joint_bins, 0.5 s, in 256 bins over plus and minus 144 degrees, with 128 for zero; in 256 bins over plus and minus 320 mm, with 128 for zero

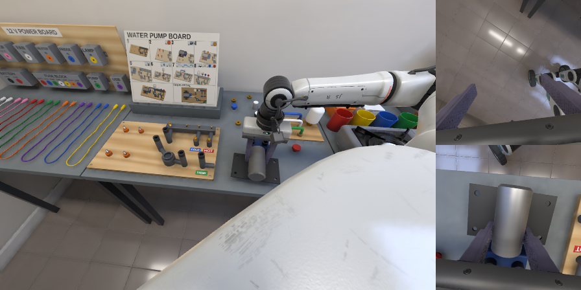R joints 86 82 -97 128 -97 82 -89, 329 -343 57, 0 0 -100, 70 71 0, 55. L joints 146 85 -118 112 -74 114 -150, 331 430 270, 0 0 -100, 0 -100 0, 128. Torso joints 394. Base. Head -34 49. Camera 135 -45 510, 54 -37 -76, -56 -83 0

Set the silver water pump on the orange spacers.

134 128 135 128 137 137 128 90 128 128 128 128 128 128 128 255 128 128 128 128 128 128
